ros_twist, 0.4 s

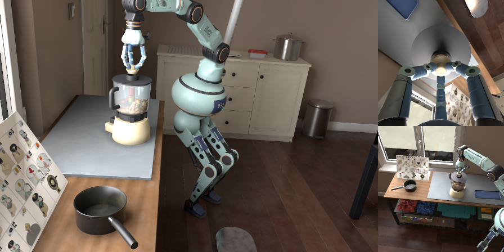R -60 -653 348, 0 -1 -100, 83 -55 1, 20, tips 0 -18 146, 16 9 146, -15 8 146. Base. Camera 926 -1697 694, -50 77 -39, 82 57 9

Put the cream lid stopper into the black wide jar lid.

twist: {linear: {x: 0.001, y: -0.001, z: -0.045}, angular: {x: 0.00, y: 0.00, z: 0.00}}
gripper: {position: 0.004}
thumb: {thumb_x: 0.000, thumb_y: 0.000, thumb_z: 0.000}
index: {index_x: 0.000, index_y: 0.000, index_z: 0.000}
middle: {middle_x: 0.000, middle_y: 0.000, middle_z: 0.000}
cmd_vel: {linear: {x: 0.000, y: 0.000}, angular: {z: 0.000}}
